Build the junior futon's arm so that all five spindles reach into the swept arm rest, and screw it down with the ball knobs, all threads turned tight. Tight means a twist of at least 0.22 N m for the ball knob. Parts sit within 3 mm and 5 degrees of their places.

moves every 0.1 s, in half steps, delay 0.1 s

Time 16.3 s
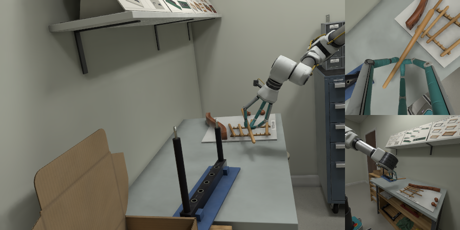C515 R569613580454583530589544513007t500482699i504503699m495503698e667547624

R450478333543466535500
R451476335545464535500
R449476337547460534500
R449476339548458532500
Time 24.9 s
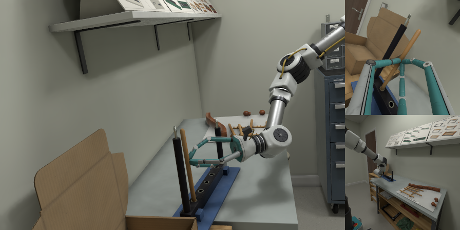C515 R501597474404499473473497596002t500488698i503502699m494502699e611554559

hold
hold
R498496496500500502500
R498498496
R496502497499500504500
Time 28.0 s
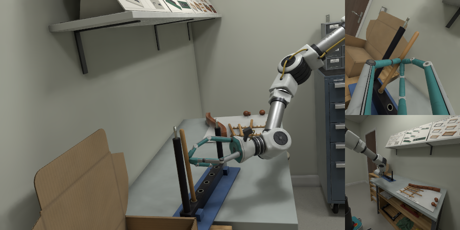C515 R501596474404493473473497596002t500487698i504501699m495501698e612555558

hold
R496504499
hold
hold
hold
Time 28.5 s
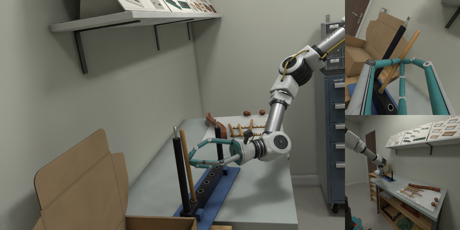C515 R500597474404492473473497596002t500487698i504501699m495501698e612556556

R496504499500502500500
R496508499500502502500
R494512499501502504500
R494516501501500506500
R494518501
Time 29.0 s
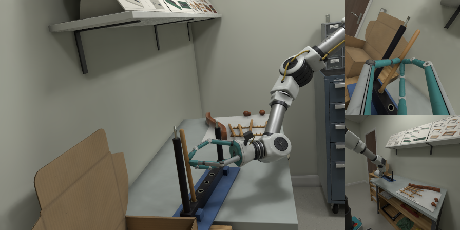C515 R500598474404490473473497596003t500486698i504502699m495502698e612556555

R496518501
R496518501
R496518501500502500500
R496518501
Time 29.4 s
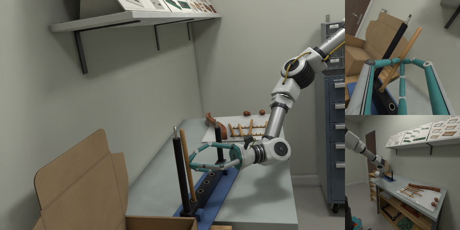C515 R500600474405488473473497596003t500486698i504502699m495502698e613558553

R496518501
R496516501
R496518501
R496518501
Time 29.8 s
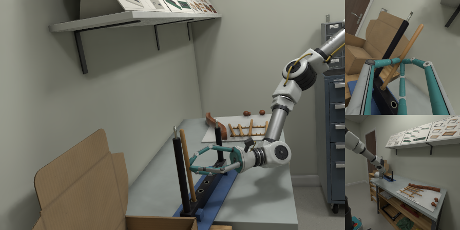C515 R500602474404488473473497596004t500485698i504502699m496502698e613559551

R496518501
R496518501
R496518501
R496518501
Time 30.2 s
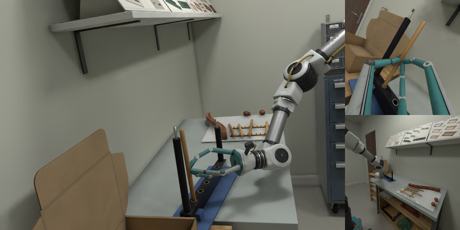C515 R500605474404488473473497596004t500485698i505502699m496502698e614560550

R496518501
R496518501
R496518501
R496516501
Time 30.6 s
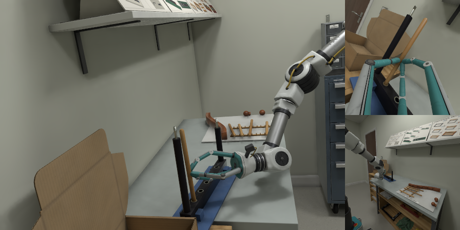C515 R500607474404488473473497596004t500485698i505502699m496502698e615561548

R496514501
hold
R496508501
hold
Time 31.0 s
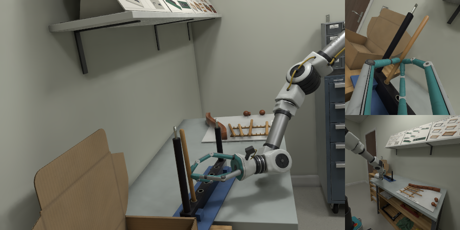C515 R500608474404488473473497596004t500485698i505502699m496502698e615562547

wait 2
R500498498500500500500
hold
R500498498
hold
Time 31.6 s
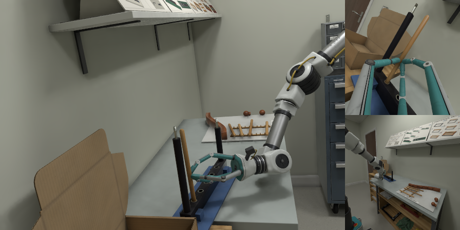C515 R500609474405488473473497596004t500485698i504503699m495503698e615562547

R502498498
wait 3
R502498498
Ri494496496m506496497
hold
Ri494496497
hold
